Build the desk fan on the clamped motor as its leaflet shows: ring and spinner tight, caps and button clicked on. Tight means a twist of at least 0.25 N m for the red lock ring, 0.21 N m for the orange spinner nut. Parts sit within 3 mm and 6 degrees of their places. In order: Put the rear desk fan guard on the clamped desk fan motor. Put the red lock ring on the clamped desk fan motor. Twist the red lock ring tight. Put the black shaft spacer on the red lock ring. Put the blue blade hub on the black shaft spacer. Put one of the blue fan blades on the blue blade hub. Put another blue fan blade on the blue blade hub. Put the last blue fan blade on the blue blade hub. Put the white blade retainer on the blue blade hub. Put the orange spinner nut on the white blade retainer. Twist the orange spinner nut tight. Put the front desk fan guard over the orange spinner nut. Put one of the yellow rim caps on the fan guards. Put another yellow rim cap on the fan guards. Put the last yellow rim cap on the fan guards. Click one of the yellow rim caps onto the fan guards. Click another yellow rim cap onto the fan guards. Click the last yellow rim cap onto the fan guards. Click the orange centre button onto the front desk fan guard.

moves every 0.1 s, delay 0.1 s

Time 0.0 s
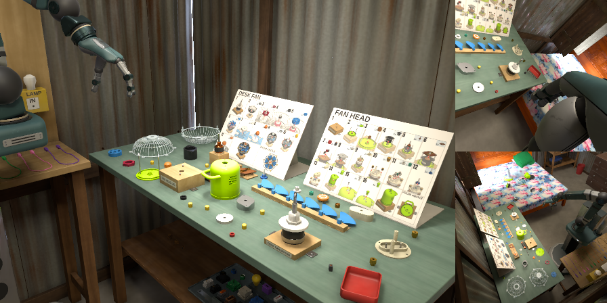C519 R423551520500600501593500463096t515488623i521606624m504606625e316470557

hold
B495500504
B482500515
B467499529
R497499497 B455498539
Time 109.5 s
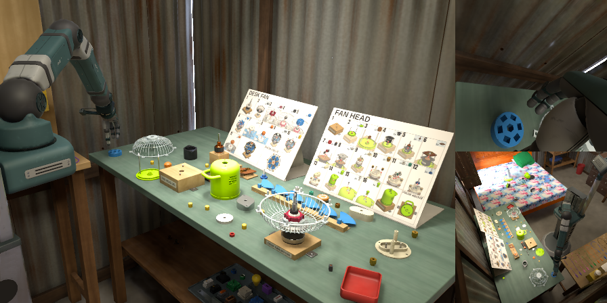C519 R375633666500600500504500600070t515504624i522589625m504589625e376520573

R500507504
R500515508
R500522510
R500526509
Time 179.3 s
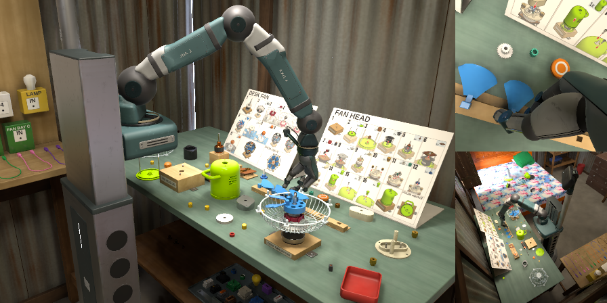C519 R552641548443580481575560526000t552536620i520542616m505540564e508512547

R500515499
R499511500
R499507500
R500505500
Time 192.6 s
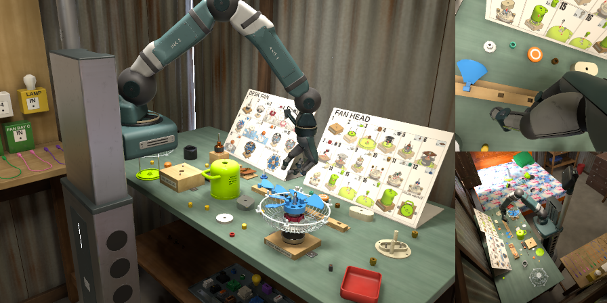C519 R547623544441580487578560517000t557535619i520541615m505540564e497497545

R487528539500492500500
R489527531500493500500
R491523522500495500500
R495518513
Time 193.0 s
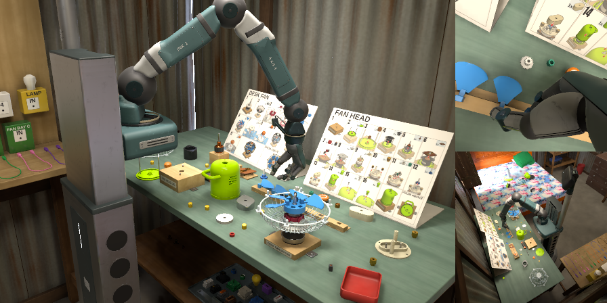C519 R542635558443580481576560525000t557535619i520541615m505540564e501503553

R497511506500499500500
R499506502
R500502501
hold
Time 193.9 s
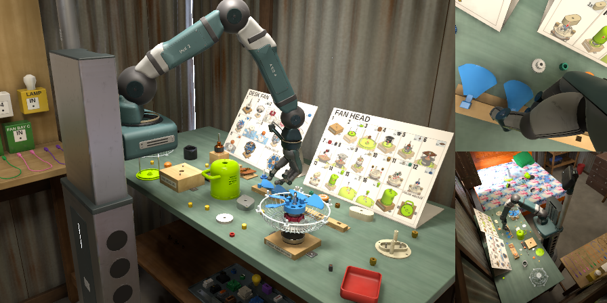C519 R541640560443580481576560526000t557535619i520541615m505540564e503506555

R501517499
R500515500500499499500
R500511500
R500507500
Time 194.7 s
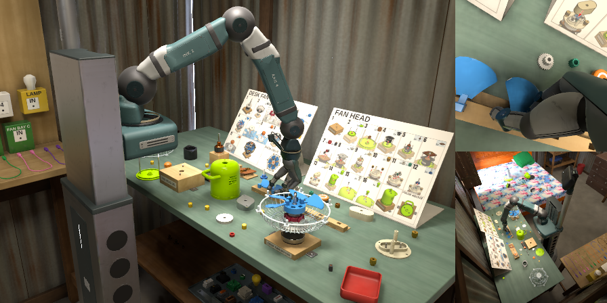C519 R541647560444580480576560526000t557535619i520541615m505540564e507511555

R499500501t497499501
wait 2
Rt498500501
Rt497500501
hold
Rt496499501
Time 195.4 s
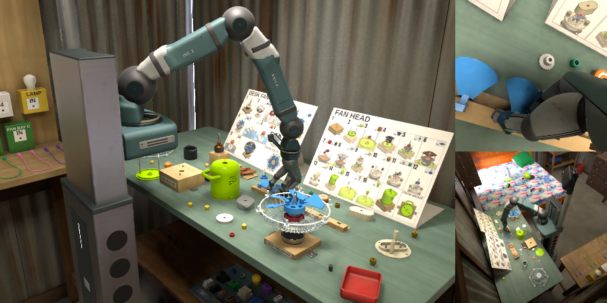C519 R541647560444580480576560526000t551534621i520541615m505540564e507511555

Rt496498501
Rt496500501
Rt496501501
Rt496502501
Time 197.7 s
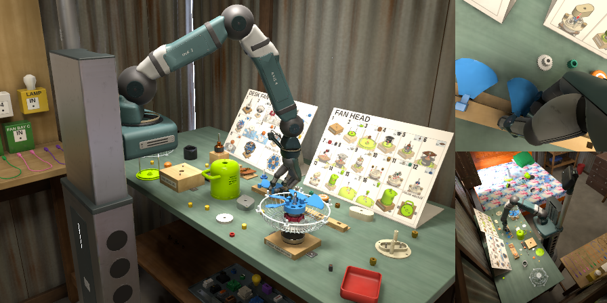C519 R541645560444580480576560526000t542534623i520542616m505540564e505509555

R500482501
R500482500
R500486500500500501500
R500491500
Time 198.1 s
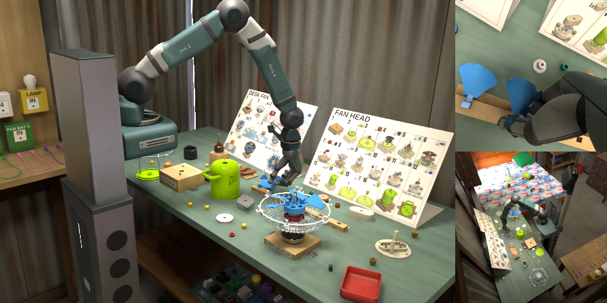C519 R541638560444580480576560526000t542534623i520542616m505540564e502504555

hold
R500499500
hold
hold
R500495499500502500500
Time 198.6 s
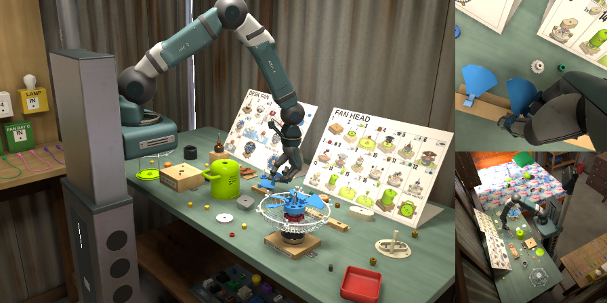C519 R541636560443580480575560526000t542534623i520542616m505540564e501503555

R500486498500504500500
R501471494500509500500
R502457489500515500500
R506451478500521500500
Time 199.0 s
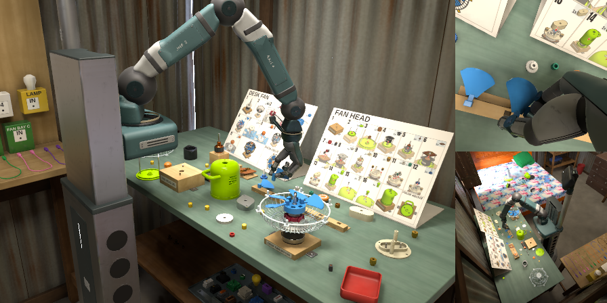C519 R541627559442580486578560518000t542534623i520542616m505540564e495495552

R510452466500526500500
R513463453500529501500
R514474444500531501500
R511484438500532500500
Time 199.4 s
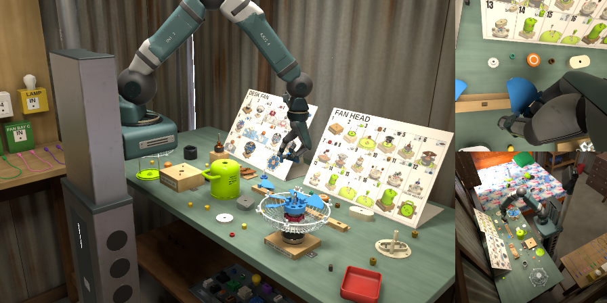C519 R545609543441580510579560486000t542534623i520542616m505540564e488489542

R508491435500532500500
R505496434500532500500
R501499434500532500500
R496502434500532500500
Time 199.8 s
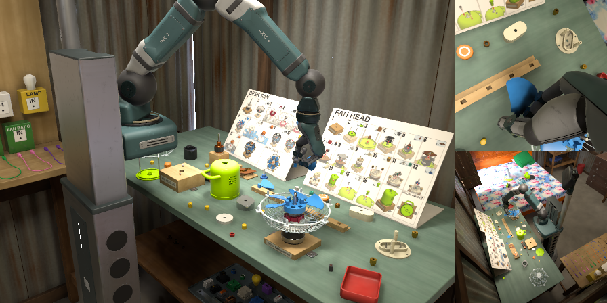C519 R549605516453580537563560451000t542534623i520542616m505540564e487490528

R492504437500530500500
R491507444500527500500
R491511452500524500500
R492515466500518500500
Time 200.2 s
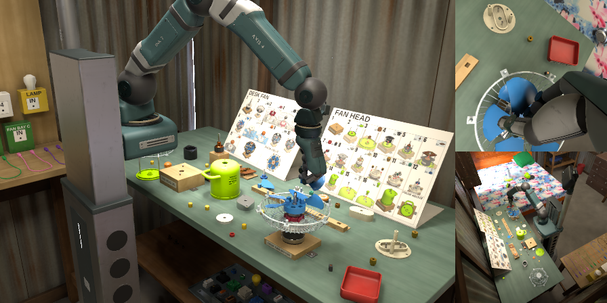C519 R546606490473580554535560429000t542534623i520542616m505540564e485494516

R494516480499512499500
R497512492499506499500
R499507498500503500500
R500503500500501500500
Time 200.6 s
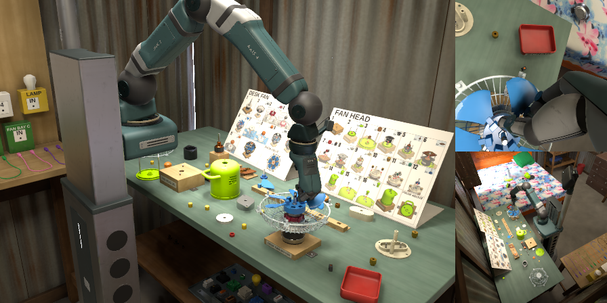C519 R544612483482580557524560424000t542534623i520542616m505540564e486497512

R500501500
hold
hold
R499503501
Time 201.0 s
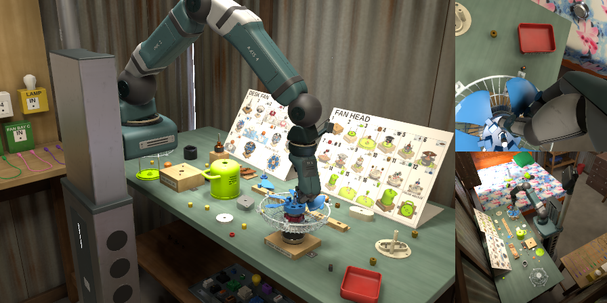C519 R544612483483580557523560423000t542534623i520542616m505540564e486497512

R499507503500499500500
R498509504
R498510504500499500500
R499508502
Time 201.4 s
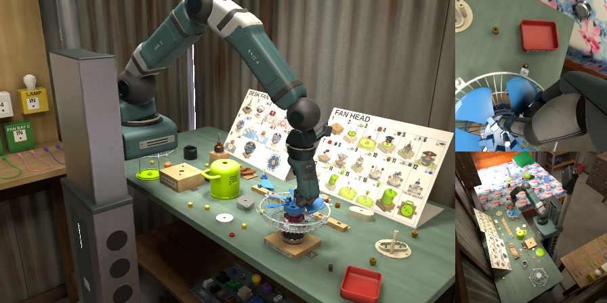C519 R543616484482580557524560424000t542534623i520542616m505540564e487498512

R500505500
hold
R499502500
hold
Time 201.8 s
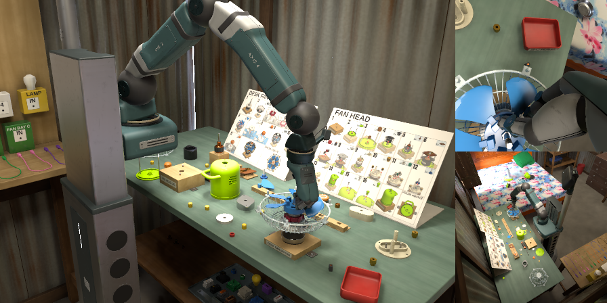C519 R543618484482580557524560424000t542534623i520542616m505540564e487499511

R500501500
hold
hold
R500501501
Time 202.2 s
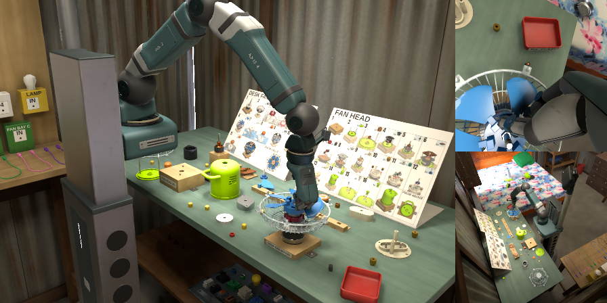C519 R543618484482580557524560424000t542534623i520542616m505540564e488499511

hold
R500501501
R500502502
hold
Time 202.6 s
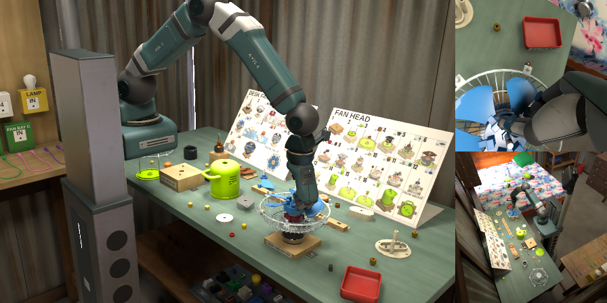C519 R543618484482580557525560424000t542534623i520542616m505540564e488499512

hold
hold
Rt498502500
hold
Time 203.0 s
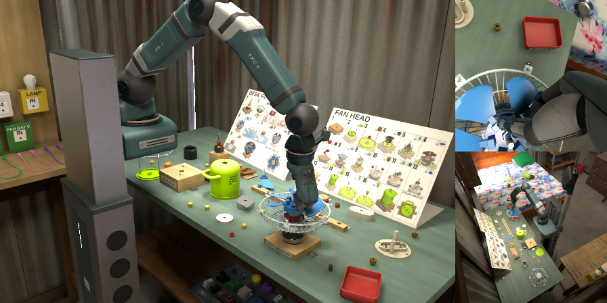C519 R543618485482580557525560424000t542534623i520542616m505540564e488499512

Rt500504500
Rt500504499
Rt500505499
Rt500504499
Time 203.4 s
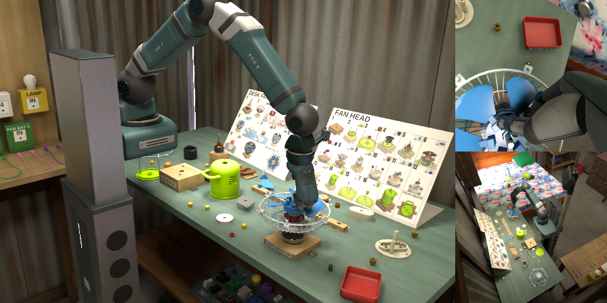C519 R543618485482580557525560424000t543534623i520542616m505540564e488499512

Rt500505499
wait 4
Rt500504499
hold
hold
Rt501506498
R501501501t500507497
Rt500509497
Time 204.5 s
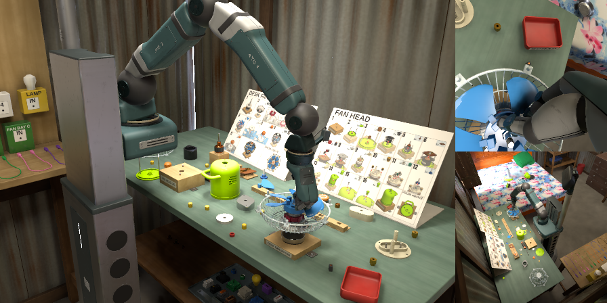C519 R543618485482580557525560424000t543534623i520542616m505540564e488499512

R501501500t500509497
Rt500509497
Rt500509497
hold
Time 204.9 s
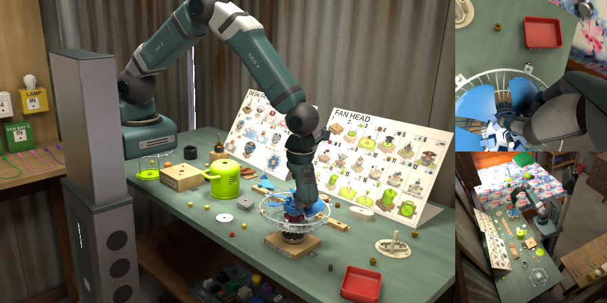C519 R543618485482580557525560424000t543536622i520542616m505540564e488499512

Rt500509498
R500501500
R500499500t500508499
R501496500500500500500t500508499
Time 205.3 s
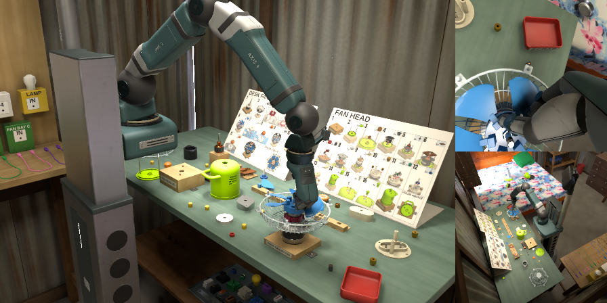C519 R543618485482580557525560424000t544537622i520542616m505540564e487499512

R502492501t500504500
R504493504500499500500t501499500
R507498507500498500500t501493500
R506503505500498500500t502488500
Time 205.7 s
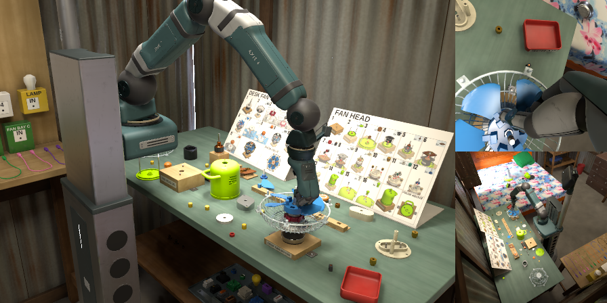C519 R544615486481580557526560424000t546540622i520541615m505540564e488498513

R503506502
R501506500t504498499
R500505500t504504499
R500503500
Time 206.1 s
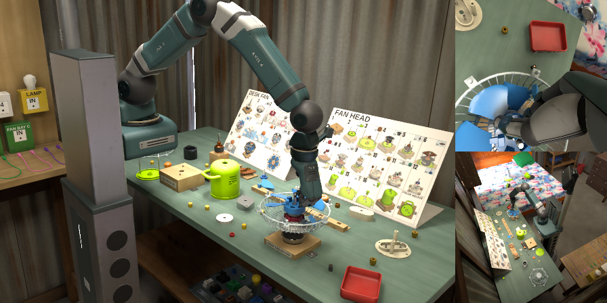C519 R546618487480580557527560424000t549531621i520541615m505540564e489499513

hold
hold
hold
R500497501
R500494502500499500500
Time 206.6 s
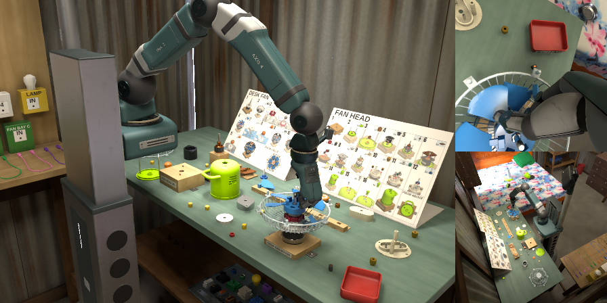C519 R546618487480580557527560424000t551535621i520541615m505540564e489499513

R501487507500497500500
R503481515500493500500
R505481531500486500500
R506486546500479500500
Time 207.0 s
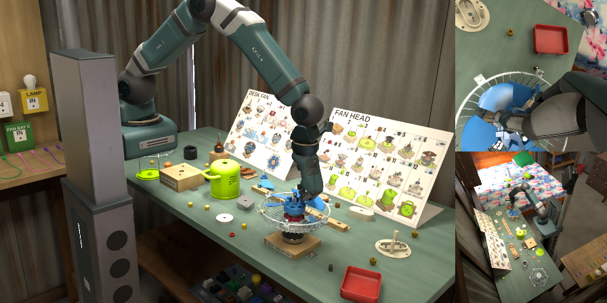C519 R546612492476580555533560427000t551535621i520541615m505540564e487495518

R506492556500475501500
R504497560500473501500
R500502561500472500500
R497507562500472500500
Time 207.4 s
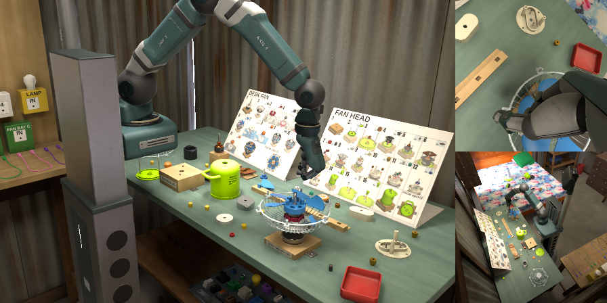C519 R548609516457580542558560445000t551535621i520541615m505540564e488491531

R493511562500472500500
R490515561500472500500
R486519559500471500500
R483522557500471500500
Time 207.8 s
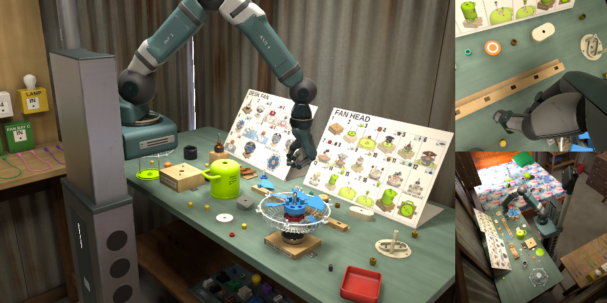C519 R544614542444580520576560474000t551535621i520541615m505540564e491491543

R480526554500472500500
R479530550500473500500
R479533543500475500500
R482533534500479500500
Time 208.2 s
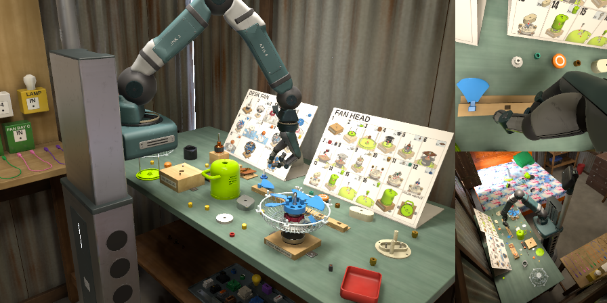C519 R536626563440580494580560507000t551535621i520541615m505540564e495495556

R487528524500484500500
R492522515500489500500
R495514507500494499500
R498507502
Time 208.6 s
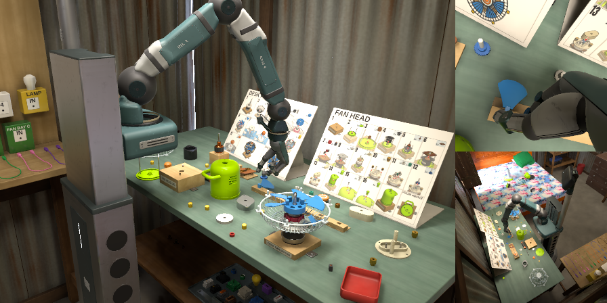C519 R531637572443580481576560525000t551535621i520541615m505540564e498501562

R500502501500499500500
R500501501
hold
hold
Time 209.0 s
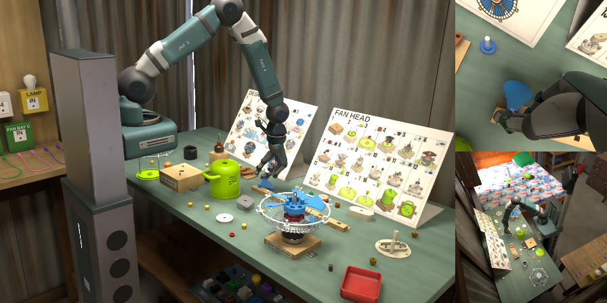C519 R530638573443580480576560526000t551535621i520541615m505540564e499501563

R500504499
R500508499
R500513499
R499516499
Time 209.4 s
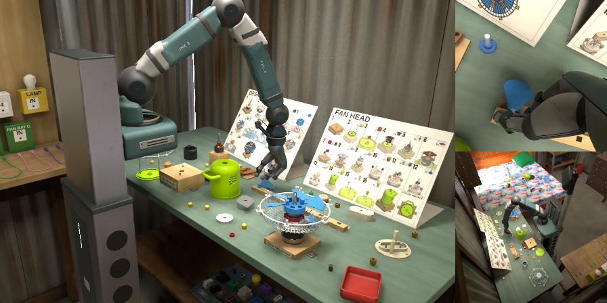C519 R530641573443580481576560526000t551535621i520541615m505540564e501504563

R499515500
R500511500
R500507500
R500504500
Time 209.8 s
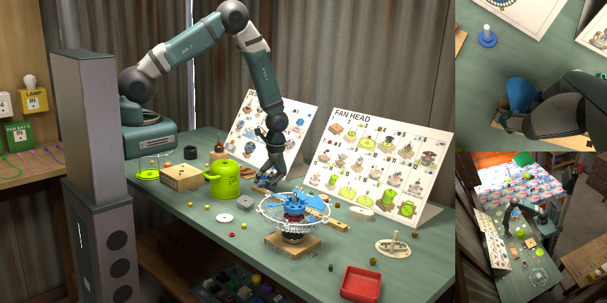C519 R530647572443580480575560526000t551535621i520541615m505540564e503507563

R500502500
hold
hold
R499500501t500498500
R499501502500499500500
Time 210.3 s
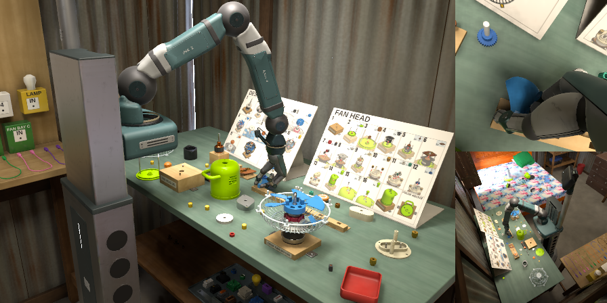C519 R530647573443580481576560526000t551535621i520541615m505540564e503508564

hold
hold
hold
Rt496499501
Rt496498501
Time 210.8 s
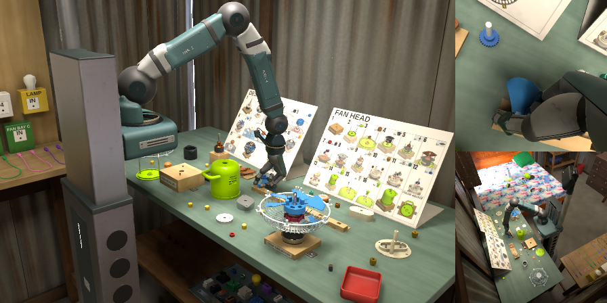C519 R530648573443580480575560526000t550533621i520541615m505540564e503508564

Rt496500501
Rt496502501
Rt496502501
Rt496501501
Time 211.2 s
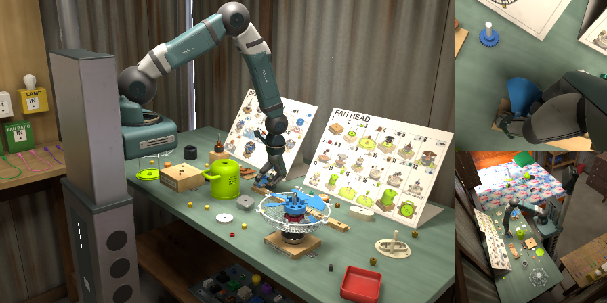C519 R530648573443580480575560526000t545534622i520541615m505540564e503508564

Rt496500501
Rt496499501
hold
Rt496501501
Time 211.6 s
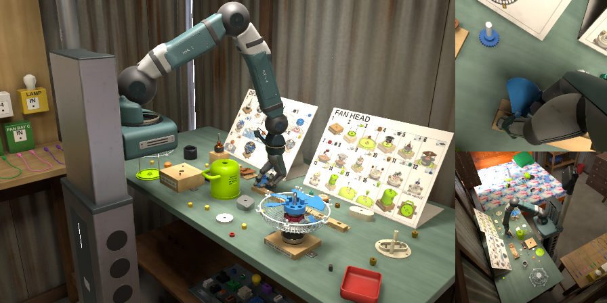C519 R530648573443580480575560526000t543533623i520541615m505540564e503508564

Rt496504500
hold
hold
hold
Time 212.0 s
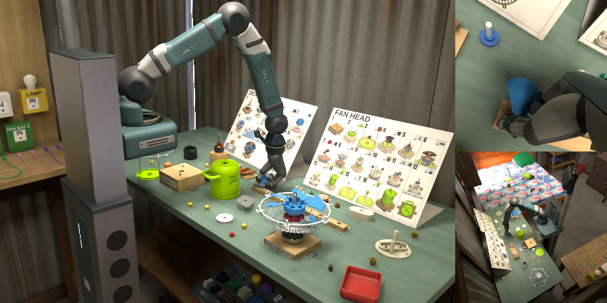C519 R530647573443580480575560526000t543534623i520541615m505540564e503508564

hold
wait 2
R500499500
R500498500
R500496500
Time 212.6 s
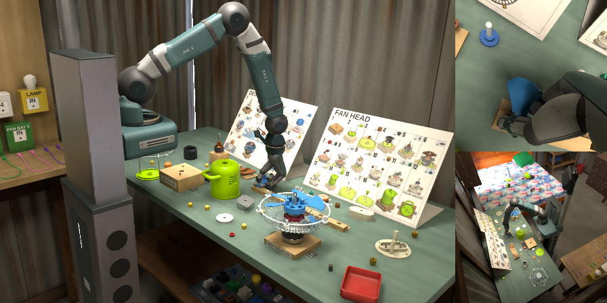C519 R530647573443580480575560526000t543534623i520542616m505540564e503508564

R500492500
R500489500
R500486500
R500483500
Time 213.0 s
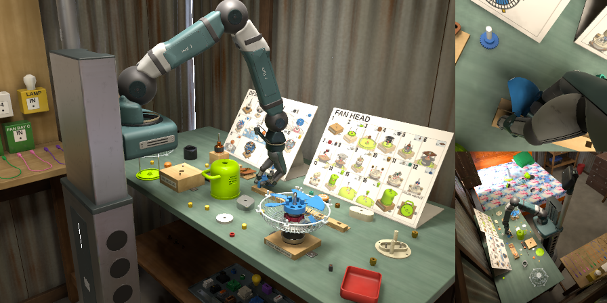C519 R530644573443580480575560526000t542534623i520542616m505540564e501504563

R500481500
R499486500
R500491500
hold
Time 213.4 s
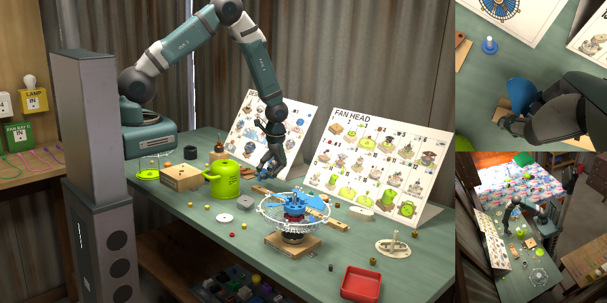C519 R530637573443580480575560526000t542534623i520542616m505540564e498500563

hold
R500500500
hold
R500499500
R500495499500503500500
R500488497500507500500
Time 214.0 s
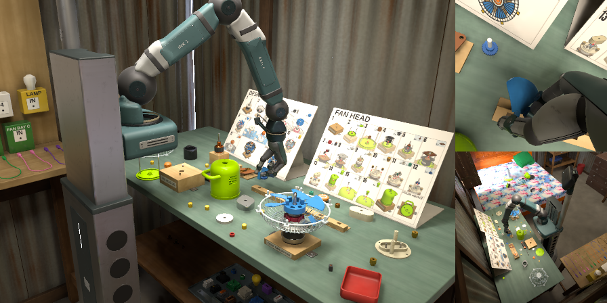C519 R530636573443580480575560526000t542534623i520542616m505540564e497499562

R502475491500515500500
R504462485500523500500
R507455476500531500500
R510455468500535500500
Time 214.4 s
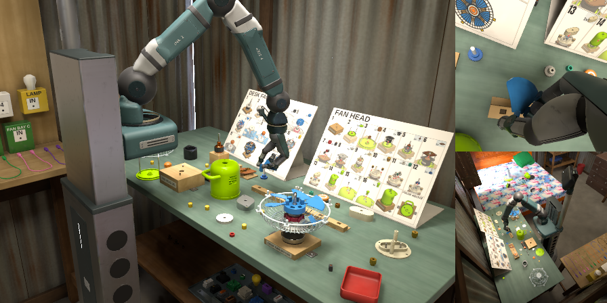C519 R531623569440580497580560505000t542534623i520542616m505540564e489489556

R512460460500538501500
R513466454500540501500
R512473450500541500500
R510479448500541500500
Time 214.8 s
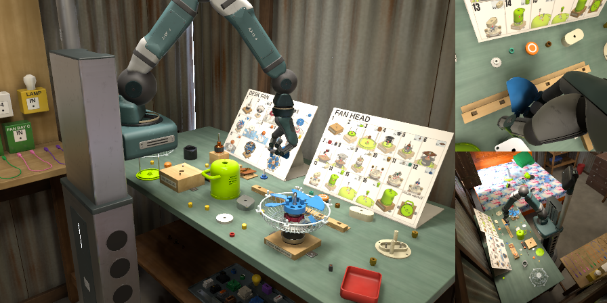C519 R537607552449580531569560459000t542534623i520542616m505540564e480482545

R508486446500540501500
R506490445500540501500
R502494445500540500500
R499498446500539500500
